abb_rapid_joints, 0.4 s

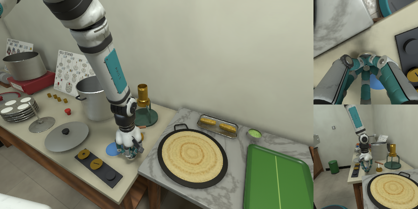R joints 11 49 115 0 16 -92, 495 -82 819, 0 0 -100, 15 99 0, 10, tips 0 -11 146, 12 -4 147, 8 11 147, -8 11 146, -11 -3 148. Torso joints 779. Base. Camera 104 -274 1383, 79 16 -59, 20 -98 0
MoveAbsJ [10.7,48.8,115.1,-0.4,15.9,-91.6], vmax, fine, tool0;
g_MoveTo 9.8;
Set_thumb [0.0,-11.3,146.1];
Set_index [11.6,-4.1,147.1];
Set_middle [8.2,11.2,146.9];
Set_ring [-8.0,10.8,146.3];
Set_little [-10.9,-3.2,147.6];
Set_torso [779.0];
Set_base [0.0,0.0,0.0];

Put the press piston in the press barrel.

MoveAbsJ [9.7,37.9,114.7,-0.3,27.2,-100.0], vmax, fine, tool0;
g_MoveTo 0.0;
Set_thumb [0.0,-3.6,141.9];
Set_index [-2.5,0.7,138.5];
Set_middle [-0.3,0.1,139.2];
Set_ring [-0.5,1.7,139.2];
Set_little [4.3,1.5,138.7];
